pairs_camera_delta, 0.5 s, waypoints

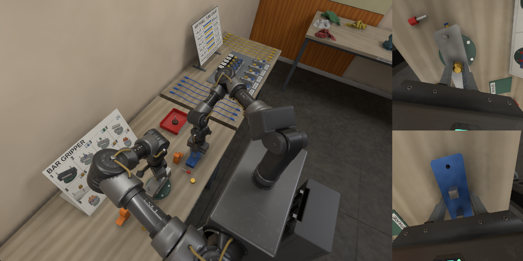R 2 137 1285, -9 64 76, 88 41 -25, 52. L -183 221 1071, -9 64 77, -52 -69 51, 23. Base. Camera 1886, 9 -64 -76

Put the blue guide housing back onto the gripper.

R: position x=+0 y=+0 z=+0 rotation rx=+0.0 ry=-0.1 rz=+0.1 grip=-9 | L: position x=+0 y=+0 z=+0 grip=+17 | base forward=+0 left=+0 turn_left=+0.0
